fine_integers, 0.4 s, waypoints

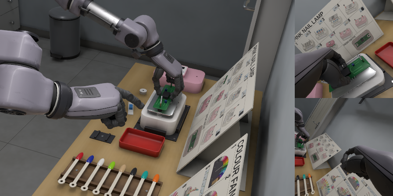R 329 -200 293, 35 33 -88, 64 60 48, 0, tips 32 78 95, 26 110 122, 5 41 64, -11 37 59, -27 36 54. L 327 280 99, 0 1 -100, -100 0 0, 28, tips 15 -25 124, 23 -70 125, 5 -66 125, -11 -40 66, -27 -38 59. Base. Camera 535 -800 759, -20 82 -53, 95 30 10
32924,-20014,29254,11416,26253,6737,0,3246,7779,9479,2643,11006,12178,500,4052,6379,-1122,3736,5858,-2680,3598,5431,32692,27990,9877,-22206,22166,51,2751,1499,-2518,12426,2250,-6959,12524,500,-6579,12498,-1129,-4001,6633,-2706,-3767,5934,0,0,0

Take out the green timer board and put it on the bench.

32921,-20016,29255,11416,26253,6736,0,3244,7862,9474,2673,11018,12174,500,4054,6370,-1112,3717,5836,-2673,3602,5423,32720,27991,9894,-22204,22168,53,886,1635,-4054,12073,2205,-6255,12369,500,-5884,12283,-1129,-4003,6386,-2706,-3769,5760,0,-14,0
